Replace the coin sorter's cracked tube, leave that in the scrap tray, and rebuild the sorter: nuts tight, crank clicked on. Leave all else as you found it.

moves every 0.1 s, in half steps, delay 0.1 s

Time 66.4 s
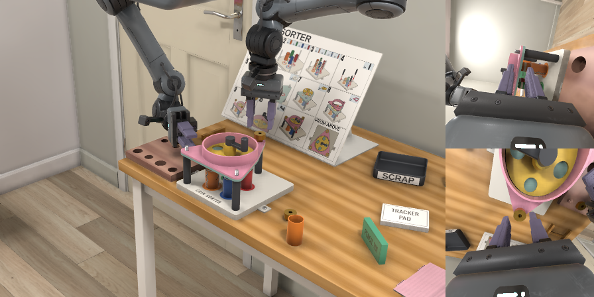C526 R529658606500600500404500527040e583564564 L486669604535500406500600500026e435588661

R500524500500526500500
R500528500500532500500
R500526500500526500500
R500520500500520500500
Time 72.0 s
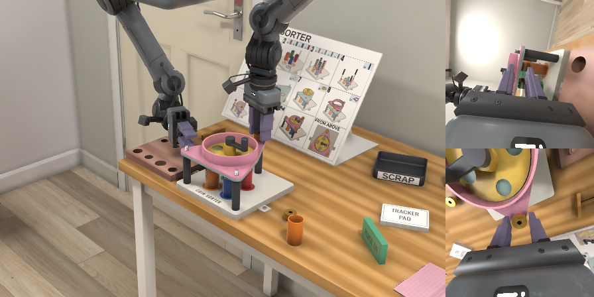C526 R529665607500600500470500595038e577544581 L486669604535500406500600500026e435588661

R500500500500608500500
R500500500500608500500
R500500500499608498500
R500500500499610498500
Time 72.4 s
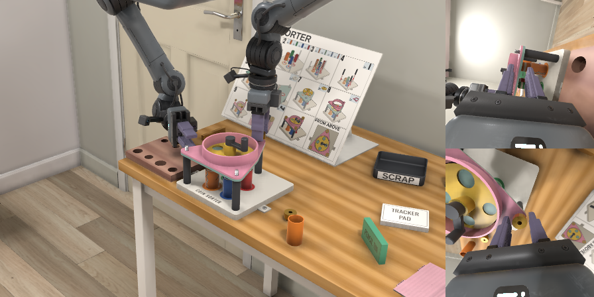C526 R529665607500600500550500587038e580553574 L487669604535500406500600500026e435588661

R500500500500610500500
R500500500500608500500
R500500500500608500500
R500500500502608499500
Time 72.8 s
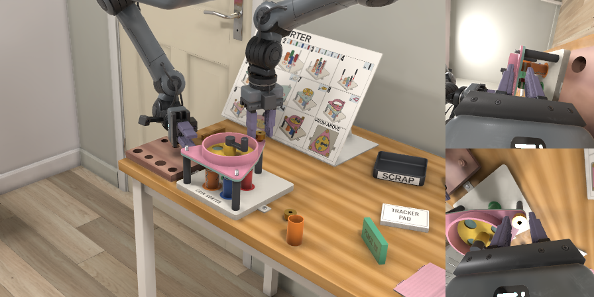C526 R529665607500600500600500510038e582561568 L486669604535500406500600500026e435588661

R500502500500608500500
R500502500500608500500e497528482
R500500500499610498500
R500498500500608500500
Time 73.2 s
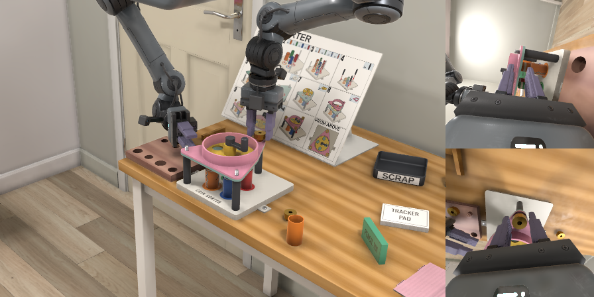C526 R529665607500600500581500441038e581568563 L486669604535500406500600500026e435588661

R498500501500608500500e496518487
R500502500500610500500e496508495
R501500502500610500500e501498502
R502500499500608500500e500500500
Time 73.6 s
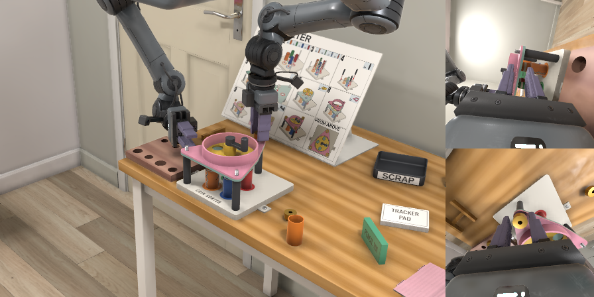C526 R529665607500600500510500400038e581571561 L486669604535500406500600500026e435588661

R500500500500608500500e500500500
R500500500500608500500e501498502
R500500500500608500500e498500501
R500500500500610500500e499498502
